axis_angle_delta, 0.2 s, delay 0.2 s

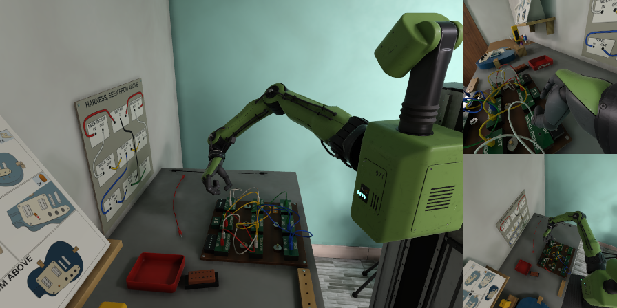R 390 -407 880, -35 57 -74, 86 51 0, 10, tips 18 29 107, 18 64 108, 7 44 71, -10 41 64. Base. Camera 546 499 1412, -19 -91 -38, -98 21 -2

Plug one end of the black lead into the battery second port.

position: 0.1 0.1 0.3; rotation: 0.81 0.58 -0.10 0.2; gripper: 0.9; thumb: 0.0 0.1 0.0; index: 0.0 0.0 0.0; middle: 0.0 -0.1 0.3; ring: 0.0 0.0 0.1
base: 0.0 0.0 0.0
